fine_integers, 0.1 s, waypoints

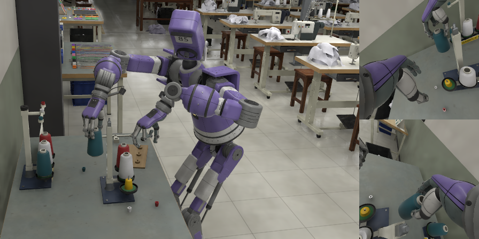R 615 137 293, 0 0 -100, 82 58 0, 43, tips 15 16 124, 24 74 125, 7 74 125, -10 42 56. L 467 290 291, 0 0 -100, -100 0 0, 63, tips 15 -7 124, 23 -85 125, 6 -86 125, -10 -40 66. Base. Camera 1189 1596 985, -52 -77 -37, -84 53 6
61486,13687,29335,14395,27895,-30,4327,1525,1602,12433,2404,7441,12540,660,7416,12519,-1012,4227,5605,46660,29009,29091,22185,-22198,46,6346,1468,-726,12432,2332,-8548,12538,594,-8597,12546,-983,-4004,6619,0,0,0

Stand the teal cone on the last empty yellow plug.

58720,17499,30035,13891,28111,97,2829,1623,3833,11945,2263,6352,12253,624,6194,12163,-1011,4230,5597,47068,31821,29191,21555,-22928,56,6476,1460,-691,12430,2330,-8563,12538,592,-8611,12548,-988,-4081,6580,10,29,4
